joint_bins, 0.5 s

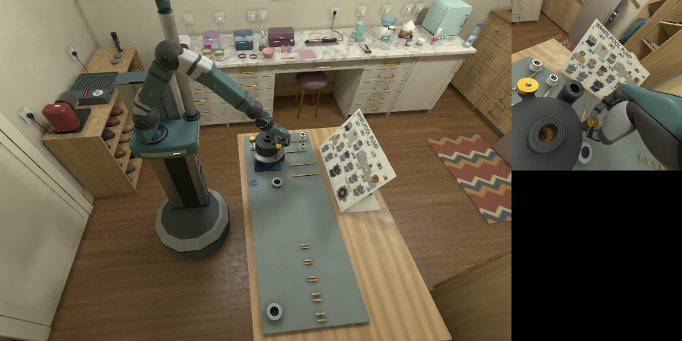R joints -78 27 104 12 0, 173 583 1075, 0 0 -100, 22 98 0, 9, tips 11 30 124, 20 63 126, 7 45 69. Torso joints 720. Base. Camera 985 396 1921, -62 6 -78, 10 99 0

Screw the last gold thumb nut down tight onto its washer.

128 128 128 128 128 43 127 112 131 125 143 131 128 128 128 128 128 128 128
